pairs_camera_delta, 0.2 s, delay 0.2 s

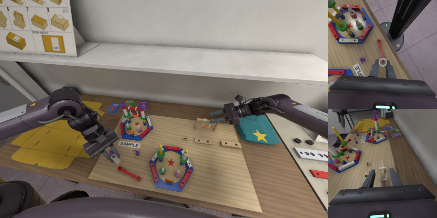R 276 49 622, -83 28 49, 16 -72 68, 42. L -213 208 471, 31 83 46, -69 53 -50, 18. Base. Camera 622, 0 -69 -73

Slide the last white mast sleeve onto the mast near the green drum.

R: position x=+0 y=+0 z=+0 rotation rx=+0.0 ry=+0.0 rz=+0.0 | L: position x=+43 y=-22 z=-13 rotation rx=-0.2 ry=-0.7 rz=-0.7 grip=-18
